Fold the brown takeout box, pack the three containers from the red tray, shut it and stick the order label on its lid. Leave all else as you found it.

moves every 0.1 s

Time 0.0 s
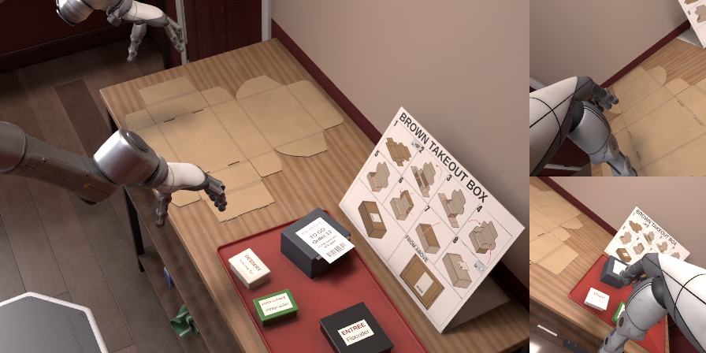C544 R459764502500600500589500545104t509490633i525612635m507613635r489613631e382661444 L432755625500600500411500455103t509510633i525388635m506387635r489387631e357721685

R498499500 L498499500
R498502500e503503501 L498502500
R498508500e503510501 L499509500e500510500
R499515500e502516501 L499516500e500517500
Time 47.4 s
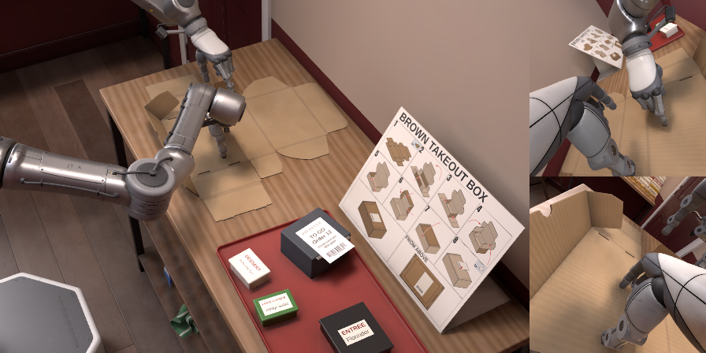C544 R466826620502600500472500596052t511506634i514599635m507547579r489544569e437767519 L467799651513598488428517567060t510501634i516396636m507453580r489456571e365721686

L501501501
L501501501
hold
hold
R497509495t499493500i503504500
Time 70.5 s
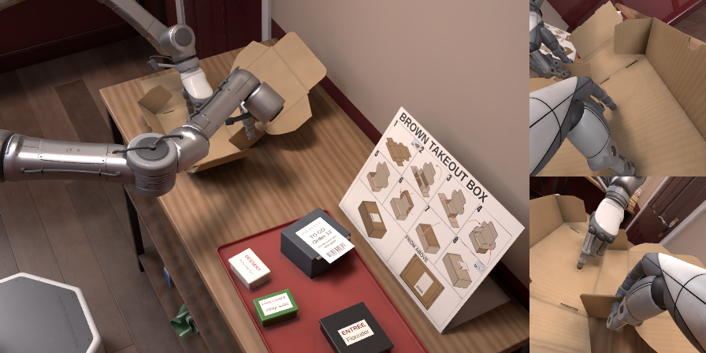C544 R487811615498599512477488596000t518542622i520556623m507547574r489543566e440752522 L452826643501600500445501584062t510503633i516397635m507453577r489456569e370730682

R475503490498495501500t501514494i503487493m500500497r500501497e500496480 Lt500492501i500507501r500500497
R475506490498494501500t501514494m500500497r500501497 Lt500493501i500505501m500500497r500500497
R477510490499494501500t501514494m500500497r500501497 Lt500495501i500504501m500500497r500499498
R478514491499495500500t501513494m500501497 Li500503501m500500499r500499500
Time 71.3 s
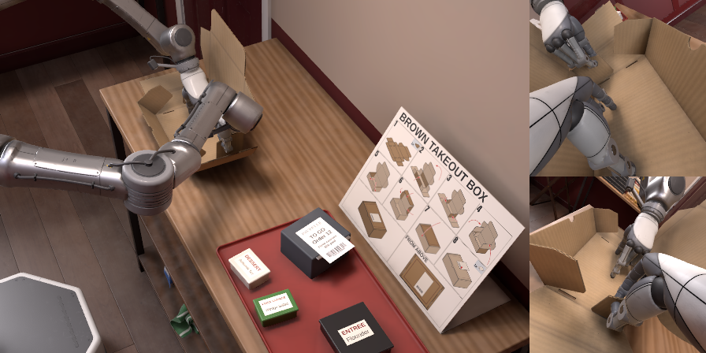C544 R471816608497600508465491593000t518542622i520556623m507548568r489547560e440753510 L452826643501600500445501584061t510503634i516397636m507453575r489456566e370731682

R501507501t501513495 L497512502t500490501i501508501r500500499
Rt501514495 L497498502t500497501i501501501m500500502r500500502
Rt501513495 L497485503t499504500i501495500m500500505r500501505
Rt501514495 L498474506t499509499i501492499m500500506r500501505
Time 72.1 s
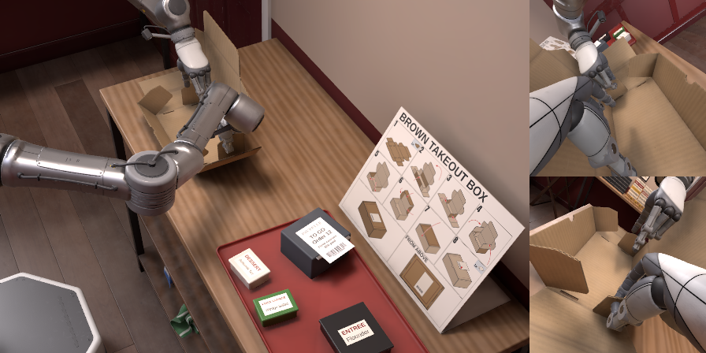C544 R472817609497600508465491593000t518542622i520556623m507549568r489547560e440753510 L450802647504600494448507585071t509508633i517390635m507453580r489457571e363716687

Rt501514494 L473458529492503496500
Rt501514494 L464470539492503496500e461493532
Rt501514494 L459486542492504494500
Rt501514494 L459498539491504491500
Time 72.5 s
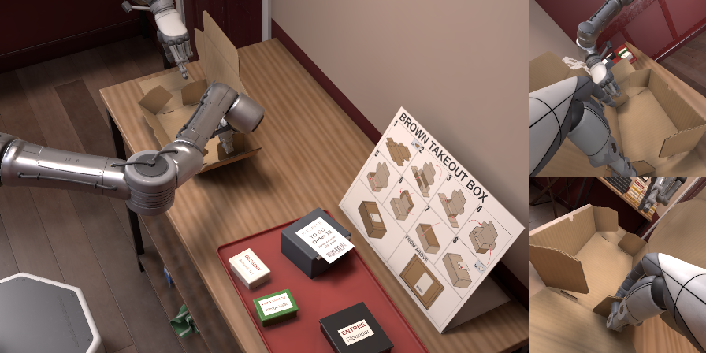C544 R472817609497600508465491593000t518542622i520556623m507549568r489547560e440753510 L439791660510598485452518586070t509508633i517390635m507453580r489457571e346711701

Rt501514494 L462513530490505486500
Rt501514494 L468524521488506481500
Rt501514494 L472532513487506477500
Rt501514494 L474536511487506475500
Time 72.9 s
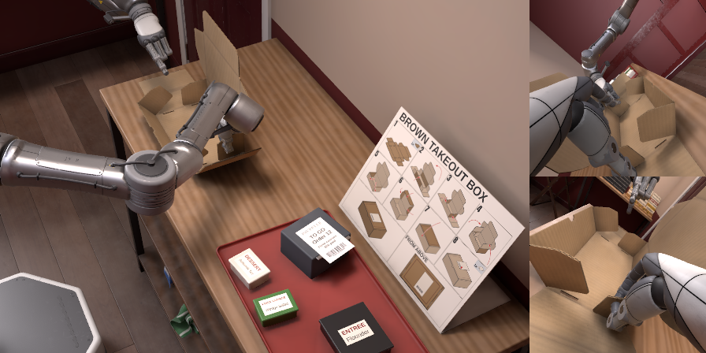C544 R472817609497600508465491593000t518542622i520556623m507549568r489547560e440753510 L425800669536587466469546584070t509508633i517390635m507453580r489457571e326729715

Rt501514494 L480529508490504480500
Rt501514494 L490516503
Rt501514494 L497504499
Rt501514494 L500501498500500500500
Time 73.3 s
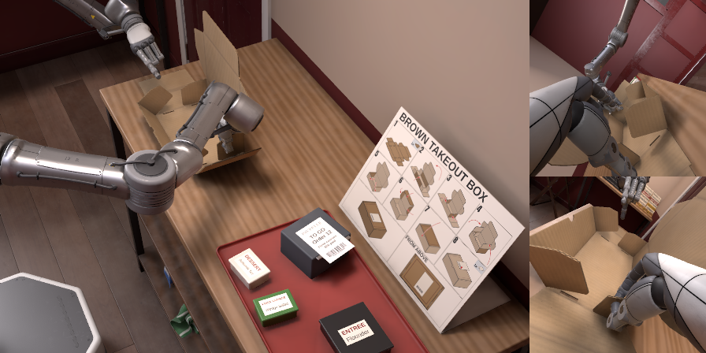C544 R472817609497600508465492593000t518542622i520556623m507549568r489547560e440753510 L422805671546579459478555581070t509508633i517390635m507453580r489457571e318742718

Rt501514494
Rt501514494
Rt501514494 L499500499t501496501i500496499m500500502
Rt501514494 Lt504474505i505481492m499500520r500501510
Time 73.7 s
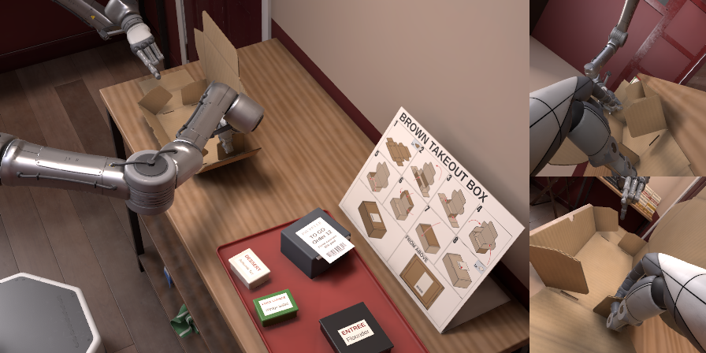C544 R472817609497600508465492593000t518542622i520556623m507549568r489547560e440753510 L422805671546579459478555581069t509506634i517387634m507453582r489457571e318742718

Rt501514494 Lt509442501i510470484m497465551r498490539
Rt501514494 Lt515419486i512461471m498408544r492444557
Rt501514494 Lt513430479i513469473m500387507r487390523
Rt501514494i502488494 Lt508461482i511482481m502415474r489400492
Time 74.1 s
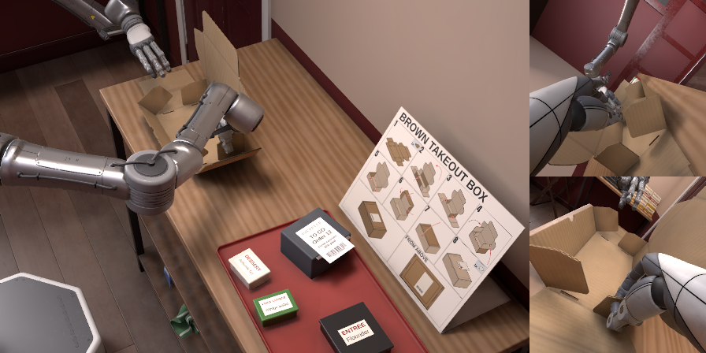C544 R472818609497600508465492593000t518542622i520556623m507549568r489547560e440753510 L422805671546579459478555581057t524422623i532345605m505351626r479374627e318742718

Rt501514494 Lt503486491m502466476r494442472
Rt501514494 Lt501494496m501489487r498482483
Rt501514494i497488493
hold
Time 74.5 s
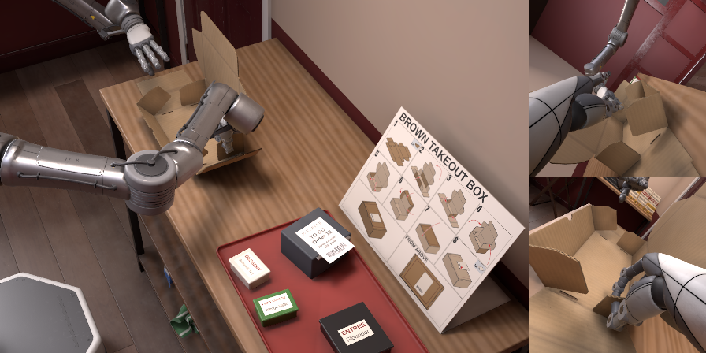C544 R472818609497600508465492593000t518543621i522556624m507549568r489547560e440753510 L422806671546579459478555581059t526413617i537342601m506331606r475340601e318742718

L499501499t500499499
R501501499 L498520497500499500500
L496544494500497500500
R502500500 L496551494500496501500e505532496
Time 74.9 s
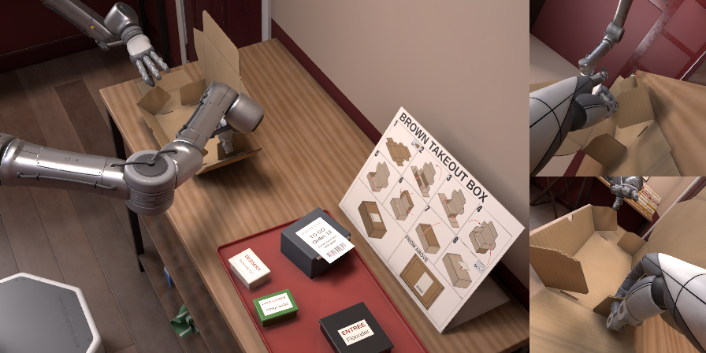C544 R472817609497600508465492593000t518543621i520556623m507549568r489547560e440753510 L421817669547579460476555580059t526412616i537342601m506330605r475340601e318748717

L498541497e508526495
R502500500 L504524501498499504500e516515493
L511512504495500508500
L515507507494500512500
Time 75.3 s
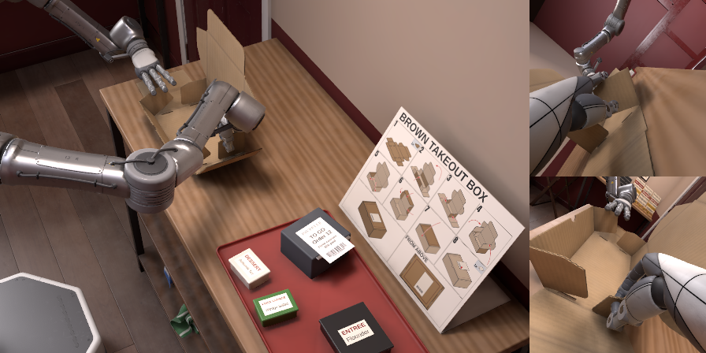C544 R472817609497600508465492593000t518543621i520556623m507549568r489547560e440753510 L423826670541580456471557577060t526412616i537341599m506330605r475340601e323755715

L516508507495500513500
R500502499 L515509507495500513500
L514511506495500512500
L508510503496500510500i500502502
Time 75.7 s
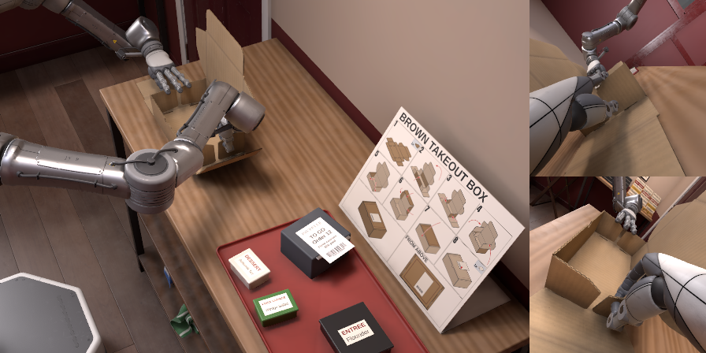C544 R472817609497600508465492593000t518543621i520556623m507549568r489547560e440753510 L428830673528582450462557573060t526412616i537342600m506330605r475340601e335757709

L501507500498500506500
L496505498499499504500
L495506498500499504500
L497506498r498503504
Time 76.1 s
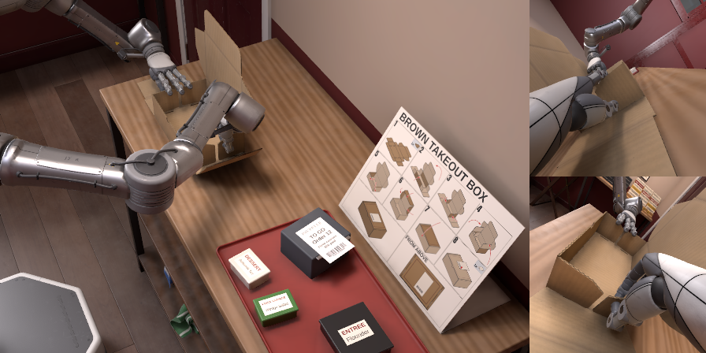C544 R472817609497600508465492593000t518543621i520556623m507549568r489547560e440753510 L428832672522582448458557571059t526412616i537342600m506330605r477337597e338759708

L498505499r498504505
Lr497505507
L498504499501500502500r497506507
L499504499i501503504r497506508
Lr497507508
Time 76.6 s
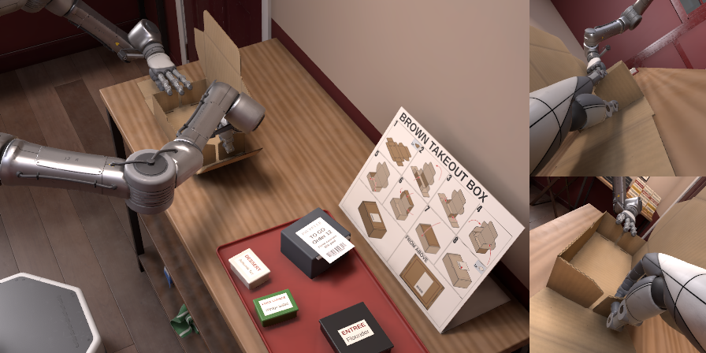C544 R472817609497600508465492593000t518543621i520556623m507549568r489547560e440753510 L428832672522582447458557571060t526412616i536341599m506330605r477338598e338759707

Rt502512495i502490495 Lr496507508
Rt501505498i501496498 Li501503505r496508509
Rt500499500i499500500
Ri499500500 Lr496506507
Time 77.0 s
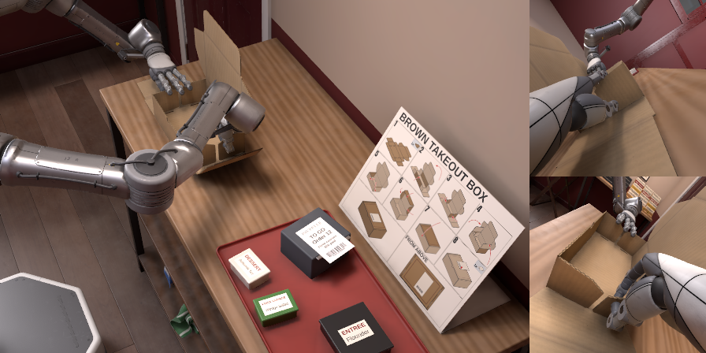C544 R473817609497600508465492593000t518542621i520557624m507549568r489547560e440753510 L428832672522582447459557571060t526412616i537340598m506330605r476340600e338759707

Rt500499500i500501500 Li502505506r496506507
Rt500499500i500501500 Li502505507r495506507
Rt500498500i500502500
Rt499494500i499507499m500499502r500499502 Li501505506
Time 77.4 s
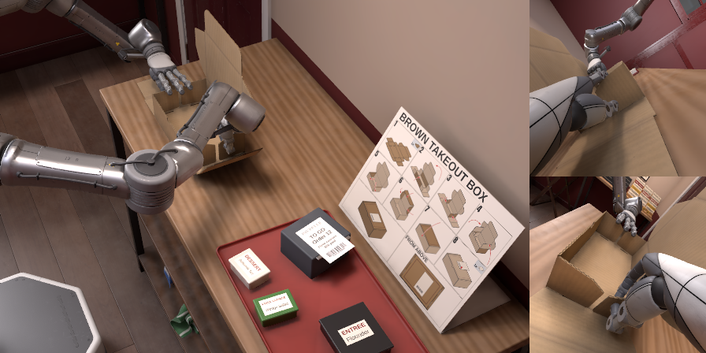C544 R473818609497600508465492593000t518539622i520559624m507549568r489547560e440753510 L428832672522582447459557571060t526412616i537341599m506330605r476340600e338759707

Ri499508499m500499506r500498506
Ri499505500m499499506r500497507 Li501505506r496507508
Rt500498501i499503501m499500507r500498507
R499495500t499496501i499505501m500500506r500499505
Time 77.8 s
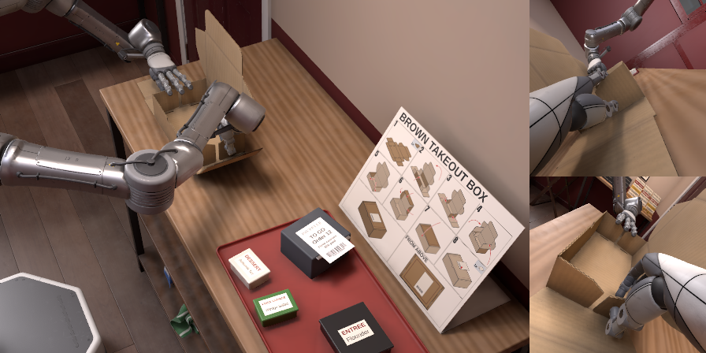C544 R473817609497600508465491593006t517535622i519566624m507547574r489544568e440753510 L428832672522582447459558571059t526412616i537342601m506330605r475340600e338759707

R499488500t499493500i499508500m500500506 Lr496507509
R500473498503499501500t499490500i499510500r500500502 Li502504505
R500457495506499502500t498489500i499510500e501484490
R502449487508499503500t498489502i499510501e500482483
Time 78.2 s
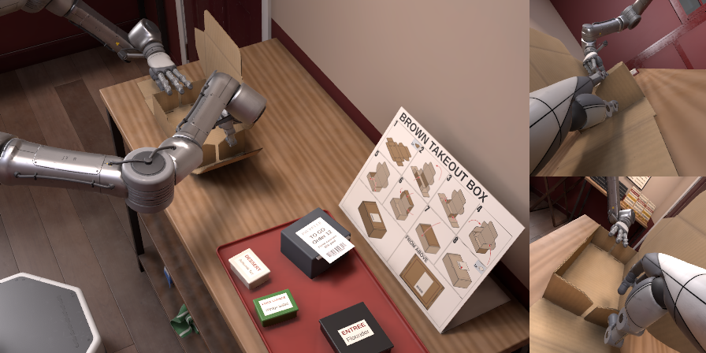C544 R472805608495599513464486592024t515523622i517578624m507547580r489544571e440749507 L428831672523581447459558571059t526412616i537342601m506330605r475339599e338759708

R504449480508498504500t498489505i499510504e498485480 L498506499r495509510
R508456470508498505500t497489508i499511507e497490478
R511463462508498505500t497487509i500511509e495494475
R514476455509499504500t498490506e493501472
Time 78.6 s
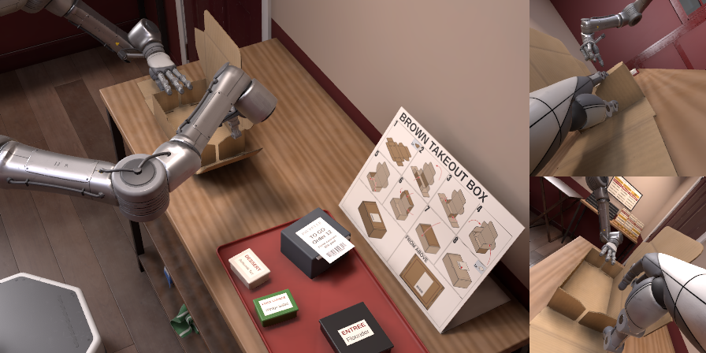C544 R475789598491597523463475589044t512510631i516592632m507547580r489544571e438744497 L428831672523581447459558570059t526412616i537342601m506330605r475340601e338759708

R515487450509499504500t498489503i500510504e491505471
R515501447508499505500i500510502e492510476
R515510446508498505500e492514480
R515515447508498504500t499497500i500503500e493515484
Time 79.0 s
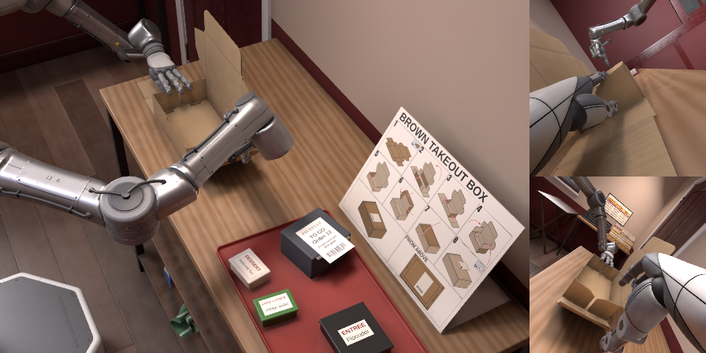C544 R481787575484592536463460584061t510499634i516604636m507547580r489544571e434747485 L428831672523581447459558571059t526412616i537342601m506330605r475341601e338759708

R514515449507498504500
R509510465505499503500
R503505484 Li502504504
Lr495507508
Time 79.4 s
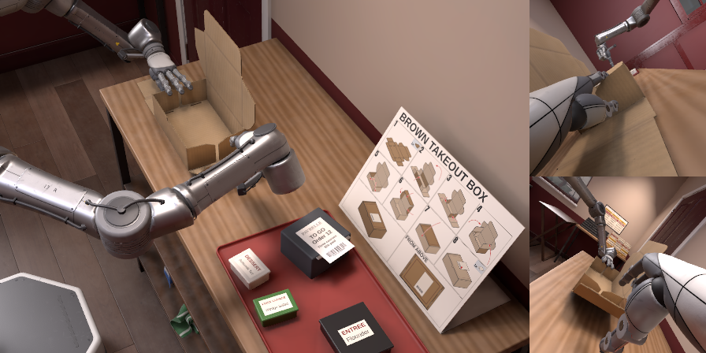C544 R485791563482589542464454581063t510497634i516605636m507547580r489544571e432751480 L428831672523581447459558571059t526412616i537343601m506330605r475341601e338759708

R499500501
Li501502503
hold
hold
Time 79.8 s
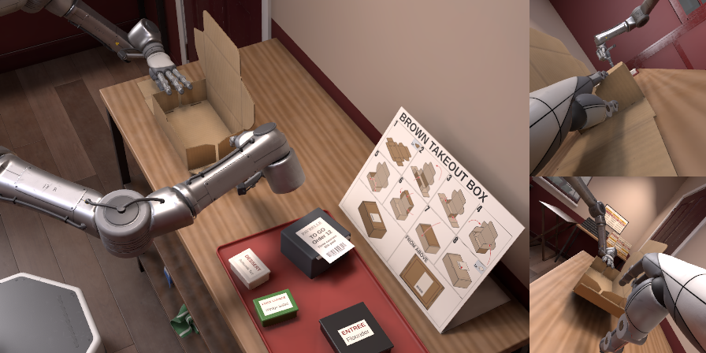C544 R485791563481589542464454581063t510497634i516605636m507547580r489544571e432751480 L428831672523581447459558571060t526412616i537342600m506330605r475340600e338759708

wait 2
Rt500499500i500501500 Li501504505
Rt499497500i500504500 Lr495508509
Rt499494500i500506499
Rt499494499i500506499 Li501504505
Lr495509508
hold
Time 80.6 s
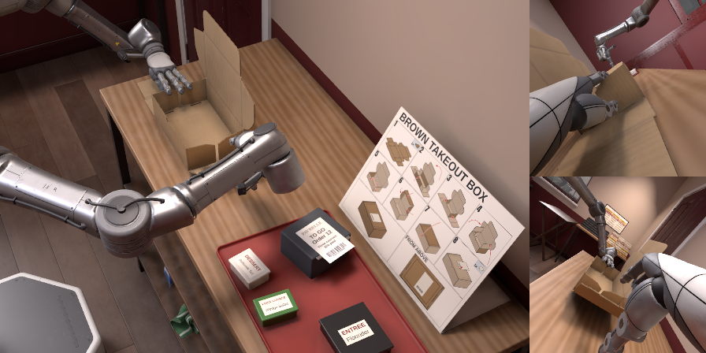C544 R485791563481589542464454581072t509491633i516611635m507547580r489544571e432751480 L428831672523581447459558571059t526412616i537342600m506330605r475341602e338759708

hold
Lr496506506
Lr497507508
R500504500t500504501i500498501
